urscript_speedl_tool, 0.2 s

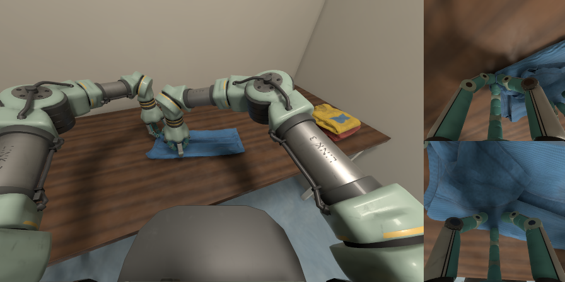R -138 459 403, -6 100 3, 98 7 -19, 28, tips 0 -22 147, 19 11 147, -19 11 147. L -255 464 509, 3 100 -4, 99 -2 17, 3, tips 0 13 144, 7 -1 147, -8 -1 146. Base. Head 0 45. Camera 1286, 0 71 70, 100 0 0

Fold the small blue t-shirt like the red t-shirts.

speedl(in_tool([0.000, -0.001, 0.016, 0.00, 0.00, 0.00]), a=5) # right
rq_move(204) # right
set_thumb([0.000, 0.000, 0.000]) # right
set_index([0.000, 0.000, 0.000]) # right
set_middle([0.000, 0.000, 0.000]) # right
speedl(in_tool([0.000, 0.000, 0.000, 0.00, 0.00, 0.00]), a=5) # left
rq_move(183) # left
set_thumb([0.000, 0.000, 0.000]) # left
set_index([0.000, 0.000, 0.000]) # left
set_middle([0.000, 0.000, 0.000]) # left
set_base([0.000, 0.000, 0.00])
set_head([0.00, 0.00])
